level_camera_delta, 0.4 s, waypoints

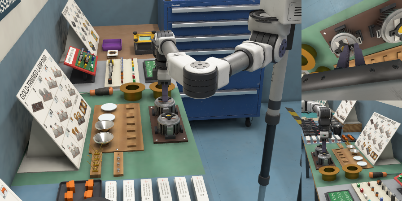R 39 652 1388, 1 100 1, -7 1 -100, 14. Base. Camera 741, -1 43 90, 100 2 0

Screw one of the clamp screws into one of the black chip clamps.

R500500500500387500500 B500500500
